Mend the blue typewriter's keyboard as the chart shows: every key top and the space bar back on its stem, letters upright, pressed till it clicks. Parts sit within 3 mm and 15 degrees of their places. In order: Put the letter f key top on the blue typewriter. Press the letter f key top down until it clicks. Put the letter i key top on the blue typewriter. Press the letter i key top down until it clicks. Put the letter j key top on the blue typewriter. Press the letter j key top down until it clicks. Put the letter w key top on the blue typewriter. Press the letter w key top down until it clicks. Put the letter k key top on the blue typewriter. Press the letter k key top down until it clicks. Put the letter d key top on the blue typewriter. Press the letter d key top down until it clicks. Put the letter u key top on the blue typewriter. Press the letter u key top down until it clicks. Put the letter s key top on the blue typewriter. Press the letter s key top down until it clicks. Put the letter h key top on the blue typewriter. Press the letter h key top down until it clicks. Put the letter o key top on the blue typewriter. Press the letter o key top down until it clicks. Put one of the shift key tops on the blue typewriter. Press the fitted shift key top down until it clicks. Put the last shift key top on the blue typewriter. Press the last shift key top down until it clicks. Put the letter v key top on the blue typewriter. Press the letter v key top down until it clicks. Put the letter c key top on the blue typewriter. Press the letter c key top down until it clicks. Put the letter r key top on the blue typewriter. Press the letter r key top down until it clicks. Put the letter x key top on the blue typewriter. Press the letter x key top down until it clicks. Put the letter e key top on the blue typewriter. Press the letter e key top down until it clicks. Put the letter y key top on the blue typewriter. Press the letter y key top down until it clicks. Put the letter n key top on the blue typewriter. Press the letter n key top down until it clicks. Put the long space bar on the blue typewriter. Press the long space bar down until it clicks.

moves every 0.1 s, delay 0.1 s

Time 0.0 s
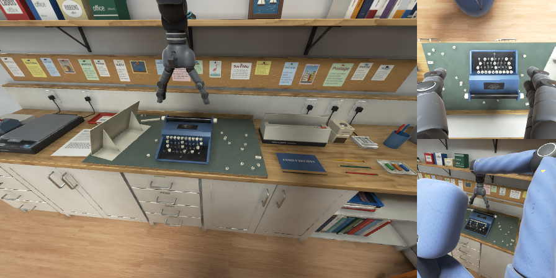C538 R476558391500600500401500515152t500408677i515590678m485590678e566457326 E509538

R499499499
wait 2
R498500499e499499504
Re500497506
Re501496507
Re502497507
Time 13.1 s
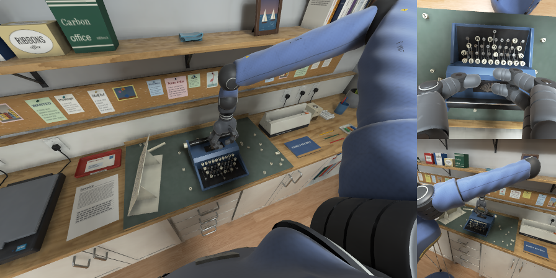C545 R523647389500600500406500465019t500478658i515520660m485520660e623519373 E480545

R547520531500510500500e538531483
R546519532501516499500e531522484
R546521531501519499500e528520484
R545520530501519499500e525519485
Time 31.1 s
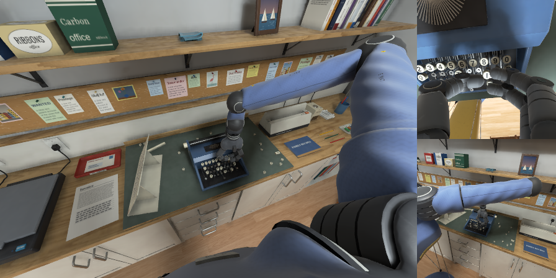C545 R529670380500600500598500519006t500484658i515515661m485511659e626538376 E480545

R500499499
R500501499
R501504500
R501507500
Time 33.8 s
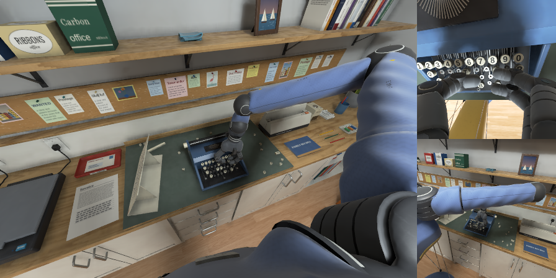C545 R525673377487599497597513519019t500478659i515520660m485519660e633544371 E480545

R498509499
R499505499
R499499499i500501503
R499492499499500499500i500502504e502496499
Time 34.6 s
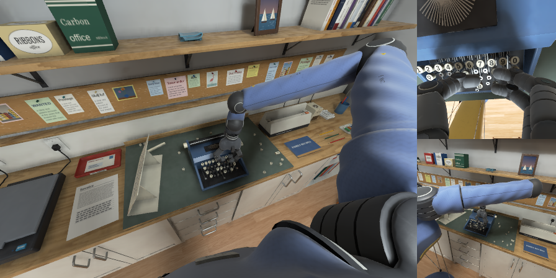C545 R525669380497600499598503519020t500478659i515521661m485519660e626540375 E480545

R507495521
R506497515501500500500
R502498507
R499498502
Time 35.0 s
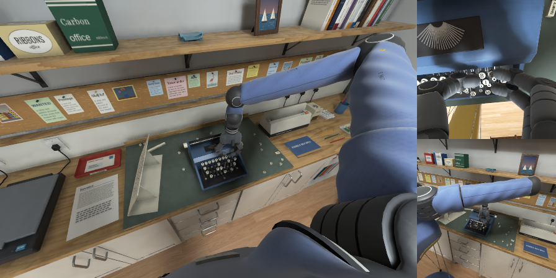C545 R528668388500600500598500519019t500478659i515520660m485519660e625537376 E480545

hold
R499498499
R500498499500501500500
R503492502500507500500
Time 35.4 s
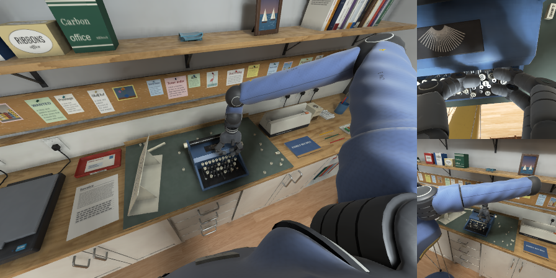C545 R528668389500600500598500519019t500478659i515520660m485519660e625537376 E480545

R507486506500516500500
R513483513500529500500e514496490
R518484519500541499500e516496489
R521485523500549499500e518500488
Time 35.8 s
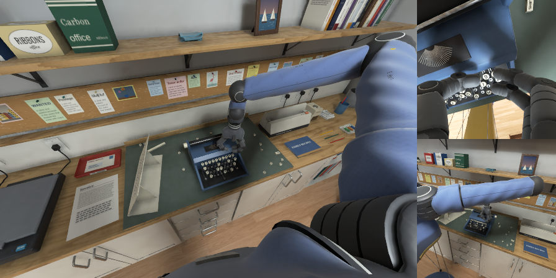C545 R533662394500600500598500479019t500478659i515520660m485519660e630535373 E480545

R522485524500552499500e520502487
R522485524500552500500e518501487
R523486525500552499500
R523491524500552499500
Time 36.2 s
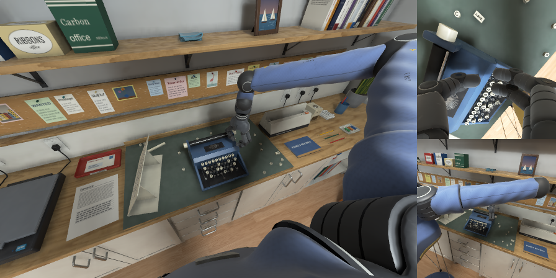C545 R543657405499600499557500418020t500478659i515520660m485519660e637536367 E480545

R522498524500552499500
R522505524501552499500e508509495
R523508525501553499500e508508495
R523509524501552499500e505509497
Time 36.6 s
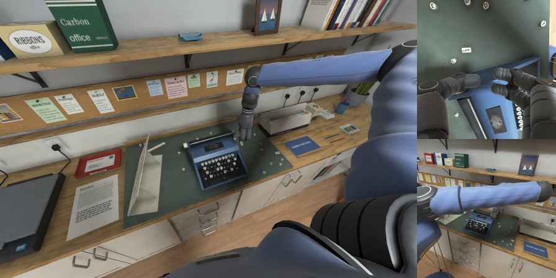C545 R552658416500600500484500401020t500478659i515520660m485519660e641539365 E480545

R523510523500552499500e506512497
R522509524500552500500e504512498
R522510524501552500500e502511499
R523511524501553499500e501511500
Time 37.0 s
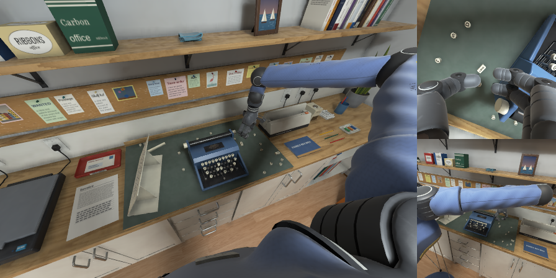C545 R562664426500600499420499440020t500478659i515520660m485519660e643543364 E480545

R523512524501552499500e500512501
R523513524500552500500e500513501
R522512524501552500500e500512501
R523513523501552499500e499513502
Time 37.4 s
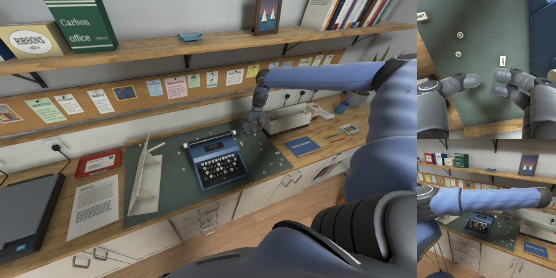C545 R572669437500600499401500512020t500478659i515520660m485519660e643548364 E480545

R523513524500552499500e497513504
R523514524500552500500e494514505
R522513523501551499500e495514505
R519510520501545499500e494511505
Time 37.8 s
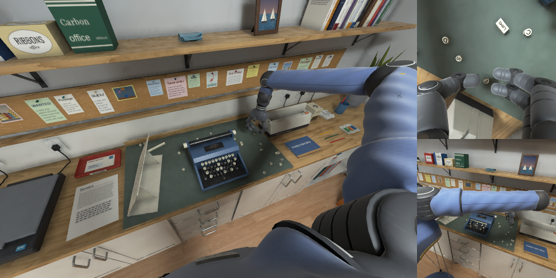C545 R582676448500600499435501576020t500478659i515520660m485519660e641553365 E480545

R515509516501537500500
R511508512501527500500
R507509507501518499500
R503505503501509499500
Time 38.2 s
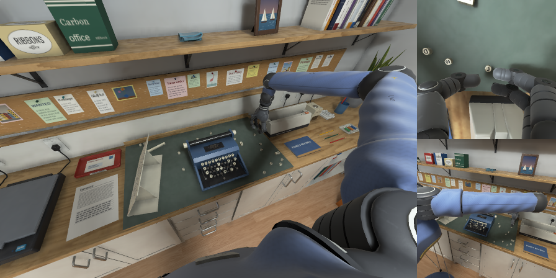C545 R587680454500600500473500596020t500478659i515520660m485519660e639556367 E480545

hold
hold
R499497499500500500500
R499498499
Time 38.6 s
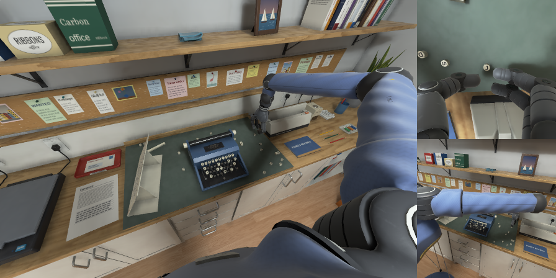C545 R587681454500600500475500597020t500478659i515520660m485519660e639556367 E480545

R499499499
R500507499500501500500
R499515499500503500500
R499519499
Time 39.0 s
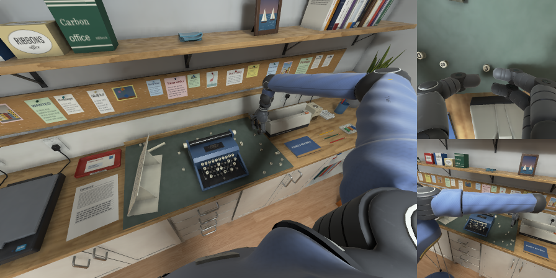C545 R587683454500600499476501597019t500478659i515520660m485519660e639557367 E480545

R499517499
R499513499
R499507499
R499503499
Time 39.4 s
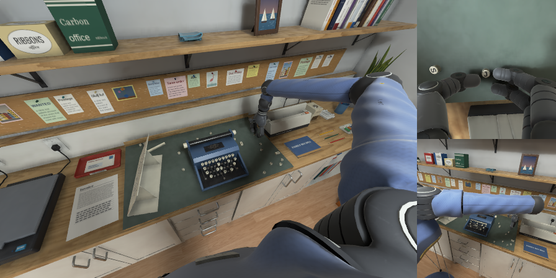C545 R587691454500600499478501598019t500478659i515520660m485519660e637561368 E480545

hold
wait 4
R499497498
hold
hold
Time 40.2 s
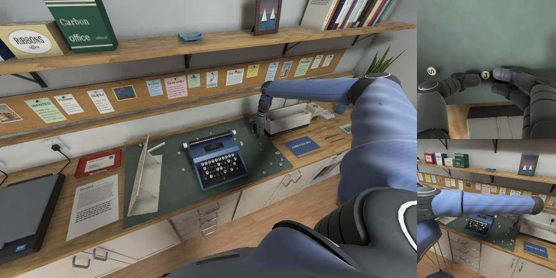C545 R587691454500600500478500597019t500478659i515520660m485519660e637561368 E480545

hold
R500499499t500505500i500495500m500495500
hold
Rt500505500i500495500
Rt500504500i500496500m500497500
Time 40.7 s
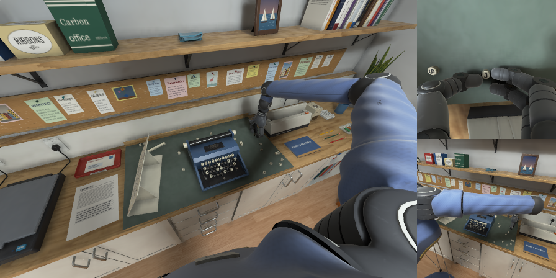C545 R587691454500600500478501598011t500483659i515516660m485515660e637561368 E480545

Rt500500499i500499499m500499499
Rt500501500i500498500m500499500
hold
Rt500502499i500498500m500498500
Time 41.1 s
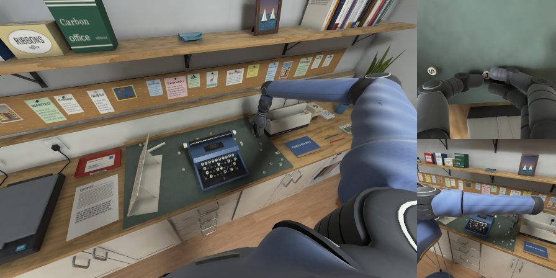C545 R587691454500600500478500598008t500484659i515514660m485514660e637561368 E480545

Ri500498499
hold
R500495499
R500491499i500497499e498496501
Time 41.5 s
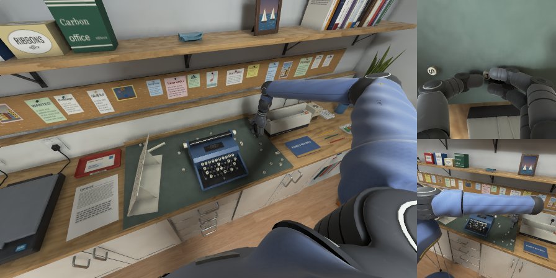C545 R587691454500600500478501598007t500484658i515514660m485512659e637561368 E480545

R499484498
R499480498
R499480499m500499500
R500484498
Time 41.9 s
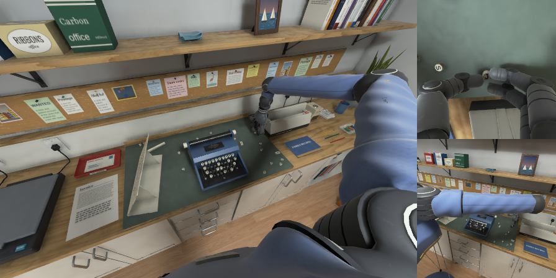C545 R587684454500600500478500597006t500484658i515514660m485512659e639558367 E480545

R500490499
hold
hold
hold
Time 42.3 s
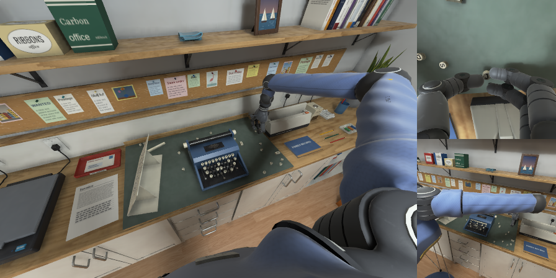C545 R587682454500600500478500597006t500484658i515514660m485511659e639557367 E480545

R503497487500488500500
R508495474501474500500t500502500
R513493460501461500500e529493477
R514493452500452500500e530491473
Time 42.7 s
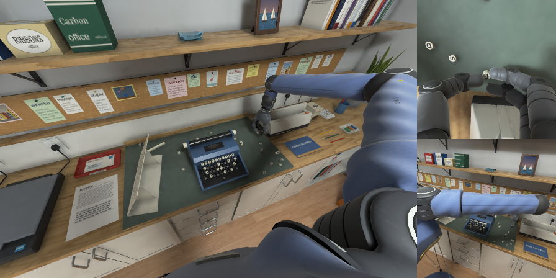C545 R590681445501600501447500585006t500484659i515514660m485511659e647555360 E480545

R513493448499448500500e532494470
R511494447499447500500t500501500e532498468
R508494446499446500500m500501501e530499467
R505493446499447500500i500498499e525500469
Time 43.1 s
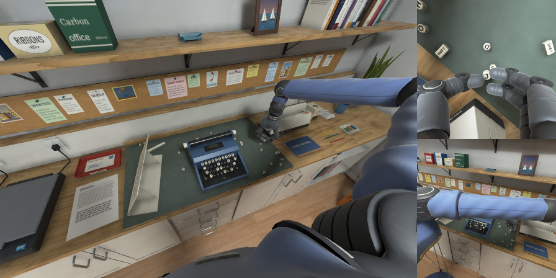C545 R595679424500600501403500524006t500484659i515514660m485511659e660553347 E480545

R501494445499447500500t500501499e524502469
R496493446499446500500e521503472
R489494447499446500500e517502476
R483494449499447500500
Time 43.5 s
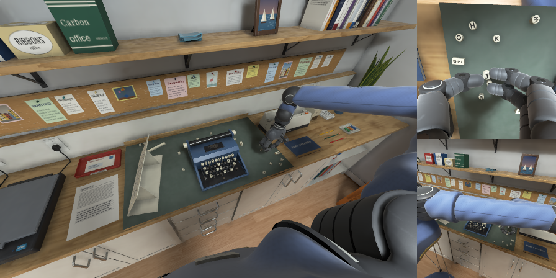C545 R594677402500600501414501449006t500484659i515514660m485512660e669554334 E480545

R475494453499447500500
R468493457499446500500
R460493463499447500500
R455494469499447500500e486494521
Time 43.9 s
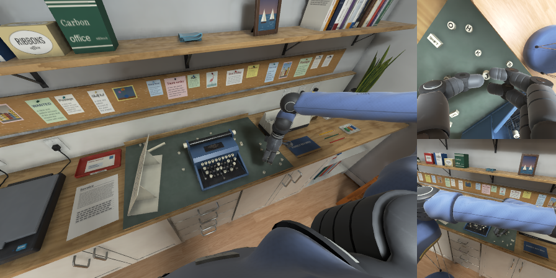C545 R582675384500600501474501404006t500484659i515514660m485512660e670555334 E480545

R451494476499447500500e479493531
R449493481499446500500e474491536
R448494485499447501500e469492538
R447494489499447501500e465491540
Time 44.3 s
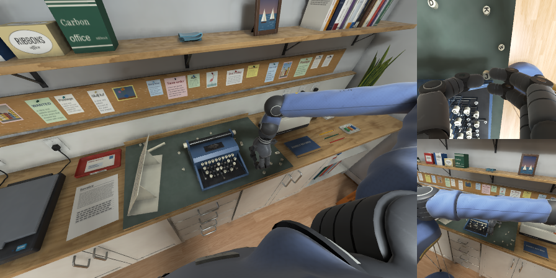C545 R561673376501600500549500413006t500484659i515514660m485512660e658551350 E480545

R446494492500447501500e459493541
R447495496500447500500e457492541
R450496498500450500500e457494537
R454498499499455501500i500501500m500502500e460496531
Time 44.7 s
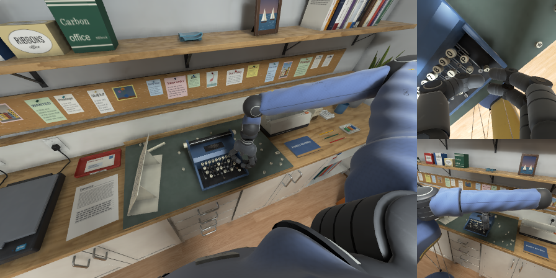C545 R540671374501600500596499471005t500485658i515512660m485512660e638547368 E480545

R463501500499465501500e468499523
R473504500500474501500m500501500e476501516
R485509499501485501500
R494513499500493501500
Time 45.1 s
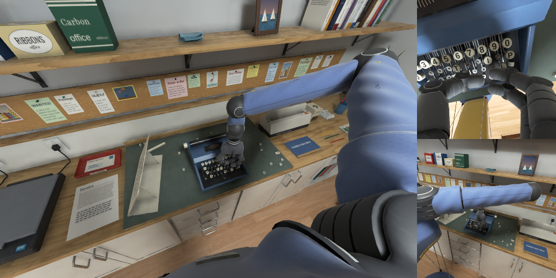C545 R528673374501600500599499511006t500485658i515513660m485513660e626546376 E480545

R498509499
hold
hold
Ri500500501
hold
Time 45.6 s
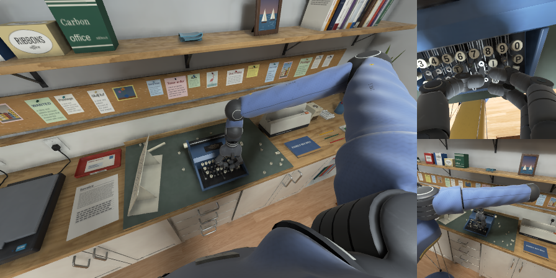C545 R528676374500600500599500512006t500485658i515514660m485513660e626548377 E480545

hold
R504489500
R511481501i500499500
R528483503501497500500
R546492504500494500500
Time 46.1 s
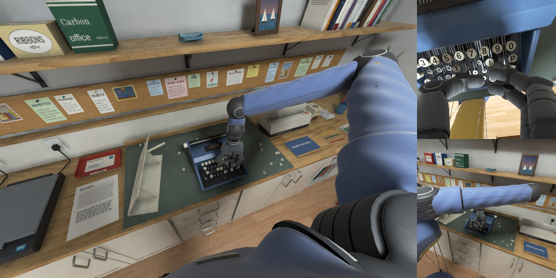C545 R530672374500600500599500512006t500485658i515514660m485513660e629546374 E480545

R560498506500489500500e557503454
R563499508500485500500
R557499507500487499500
R547500505500491499500
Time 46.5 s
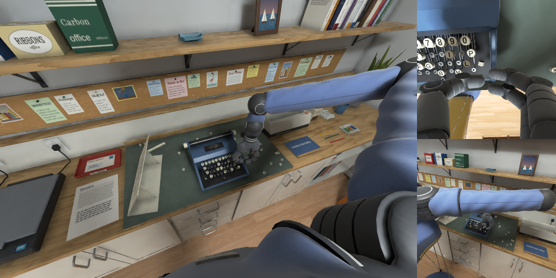C545 R552671378499600500596501527006t500485658i515513660m485513660e650547357 E480545

R534499504
R522499503
R510499501
R503499499
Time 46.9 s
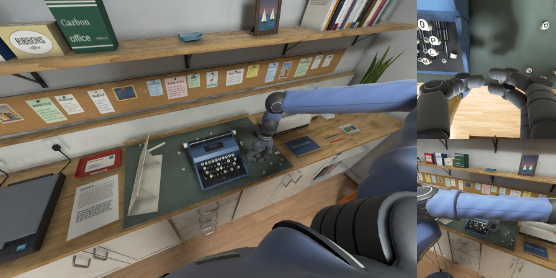C545 R568671380500600500594501534006t500485658i515513660m485513660e662550344 E480545

hold
hold
Rt500496500i500504500m500504500
Rt500488501i500513500m500513500
Rt500482502i500521500m500520500
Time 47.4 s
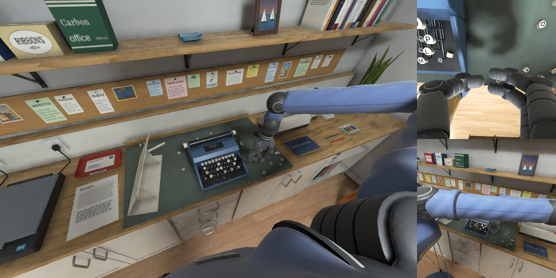C545 R569671380500600500594500534009t500483658i515515660m485515660e663551344 E480545

Rt500482507i500525512m500526512
Rt500475516i500526517m500526517
Rt500473515i500528515m500528515
Rt500471510i500527507m500526507
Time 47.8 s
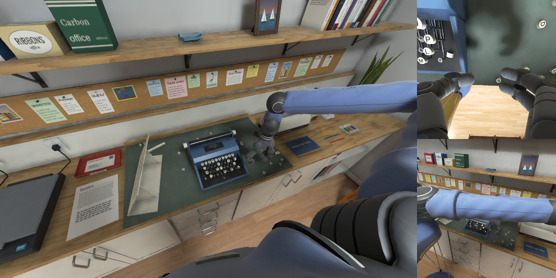C545 R569671380500600500594500534055t500463666i515540671m485541670e663550344 E480545

Rt500472503i500523502m500523502
Rt500472501i500526501m500526501
Rt500476501i500526500m500527500
Rt500484501
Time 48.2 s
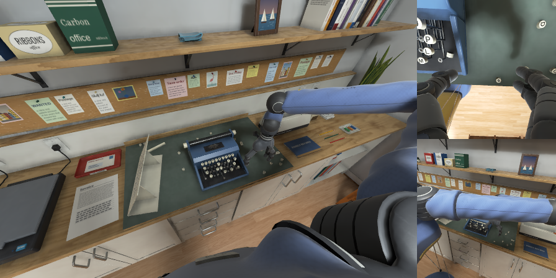C545 R569671380500600500594500534131t500422677i515576679m485576678e663550344 E480545

hold
Rm500502500
Rt500497499
R499501499t500496498
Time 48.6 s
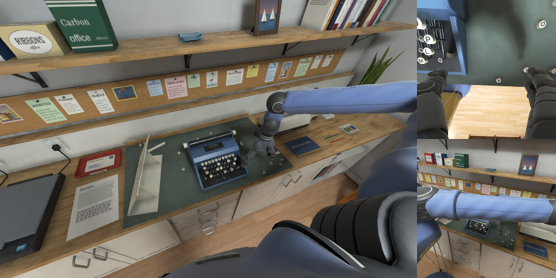C545 R569671380500600500594500534152t500411678i515590678m485591678e663550344 E480545

R499508500t500497499
R499515501
R499519501e497502504
R499519500
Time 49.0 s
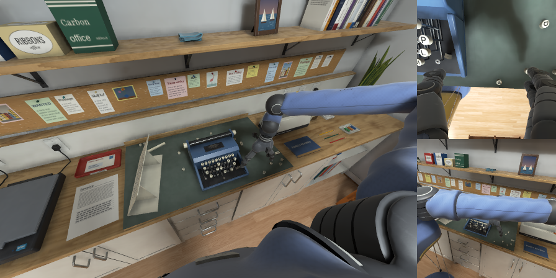C545 R569676381500600499594500534152t500407676i515590678m485591678e661551346 E480545

R499516499
R499512499
R499507500
R498503501501499500500
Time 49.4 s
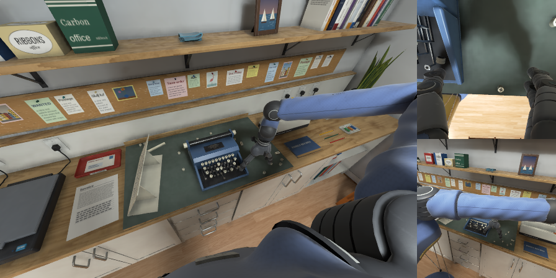C545 R568683381500600499594500534152t500408677i515590678m485591678e660553348 E480545

R498501502
R498499503
R498498503
R498497502
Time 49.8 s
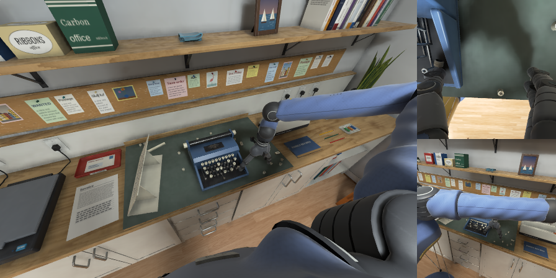C545 R568684383500600500594500535152t500408677i515590678m485591678e659553349 E480545

R498497501
R498497501
R499497500
hold
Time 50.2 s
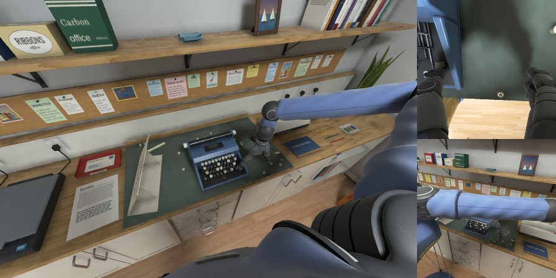C545 R567683384500600500594500535152t500408677i515590678m485591678e658553349 E480545

hold
hold
hold
hold
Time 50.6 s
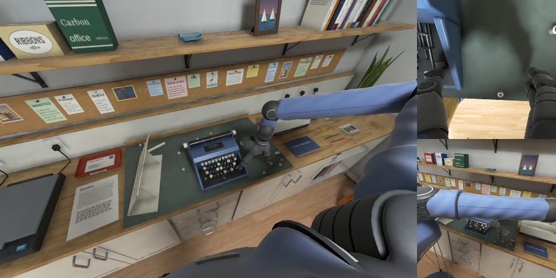C545 R567683384500600500594500535152t500408677i515590678m485591678e659553349 E480545

R499498500
R498497502
R498496503
R498496502
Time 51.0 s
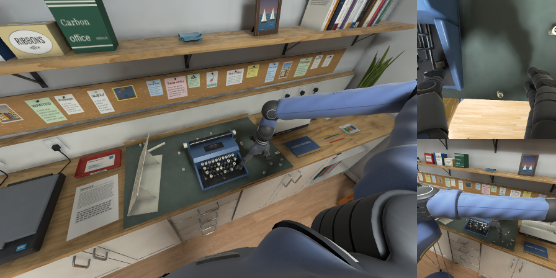C545 R567682384500600500594500535152t500408677i515590678m485591678e658552349 E480545

R498496502
R498497502
R498497502
R499497501
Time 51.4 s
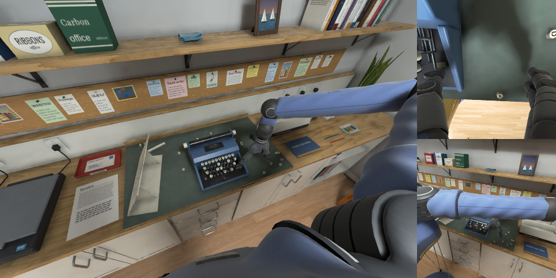C545 R567682386500600500594500535152t500408677i515590678m485591678e658552350 E480545

R500495500504500502500
R500494498508500503500
R501493495513500505500
R501493494516500506500
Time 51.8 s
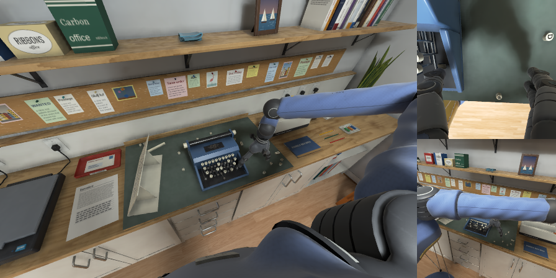C545 R567680386497600507594500535152t500408677i515590678m485591678e663553343 E480545

R502495494518500507500
R502497495517500506500
R501498497512500504500
R500498499
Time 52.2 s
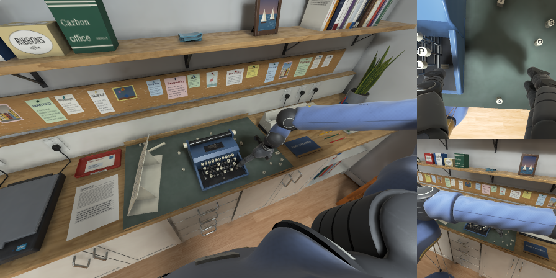C545 R567679385489595530594500535152t500408677i515590678m485591678e673557329 E480545

hold
hold
hold
hold
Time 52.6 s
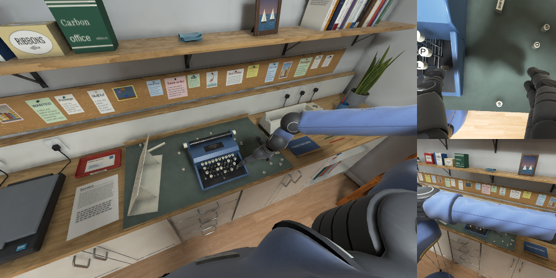C545 R567679385488594532594500535152t500408677i515590678m485591678e674558327 E480545

R500499497
hold
hold
hold
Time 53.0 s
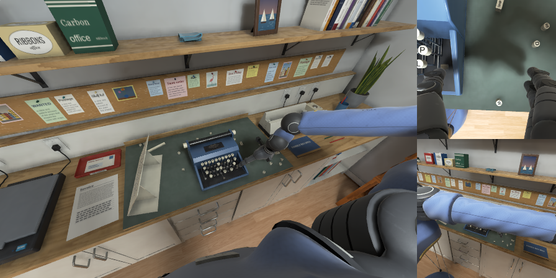C545 R567679385488594532594500535152t500408677i515590678m485591678e674558327 E480545

R501493496499503500500
R503489491497506499500
R504488487495512499500
R503491483492518500500
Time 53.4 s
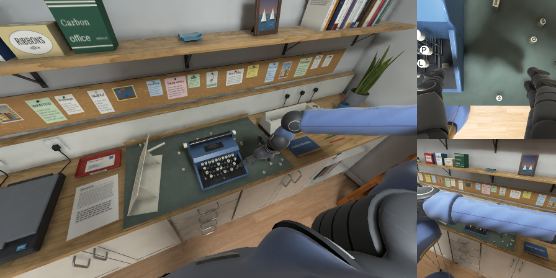C545 R569676382491595530596501527152t500408677i515590678m485591678e674557328 E480545

R501494477488527501500
R500497473486533503500e490493516
R497500472486536504500e493495513
R494500473487536506500e498497505
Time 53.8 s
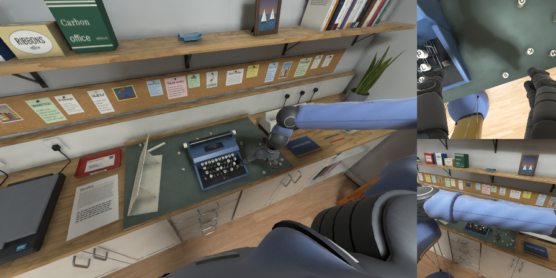C545 R570675374496598517599506489152t500408677i515590678m485591678e671555332 E480545

R489501474487535507500
R486501477489534509500
R484503481492532509500
R483503485495529509500
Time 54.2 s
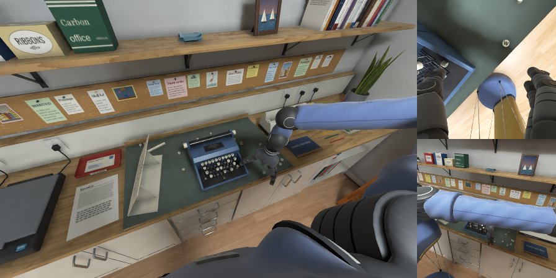C545 R564676363489599504576511436152t500408677i515590678m485591678e671555332 E480545

R483504490497525508500
R483505494499521507500
R486505498500515505500
R490505501500509503500
